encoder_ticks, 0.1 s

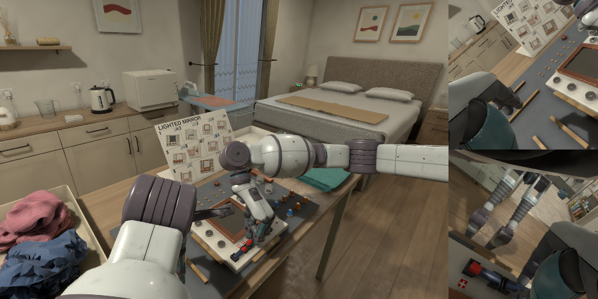R joints 90 22 -74 87 107 -102 -110, 611 28 64, -2 15 -99, -99 12 3, 0, tips 21 43 153, 24 72 155, 9 56 78. L joints 61 61 -32 123 58 -76 27, 648 277 172, 1 0 -100, -94 34 -1, 119, tips 21 12 152, 30 -128 154, 6 -128 154. Torso joints 476. Base. Camera 315 440 599, 65 -62 -44, -68 -73 2
3071,2303,1208,3033,3270,887,799,0,21,43,153,24,72,155,9,56,78,2740,2742,1688,3451,2712,1178,2353,119,21,12,152,30,-128,154,6,-128,154,476,0,0,2048

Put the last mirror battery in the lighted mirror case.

3069,2304,1207,3032,3268,888,796,0,22,52,151,25,64,153,9,56,78,2740,2742,1688,3451,2712,1178,2353,119,22,12,152,30,-128,154,6,-128,154,476,0,0,2048
